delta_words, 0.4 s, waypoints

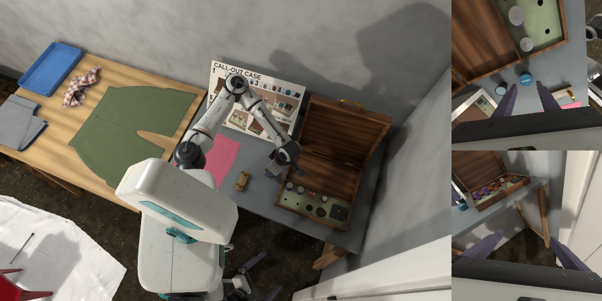R 68 1305 125, 63 56 53, 38 37 -85, 128. L 96 1239 530, -20 97 16, -62 0 -78, 53. Base. Camera 2114, -7 89 45, 100 8 0

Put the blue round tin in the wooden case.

R near 1 tipnear 1 tipright 1 L down 25 B500500500
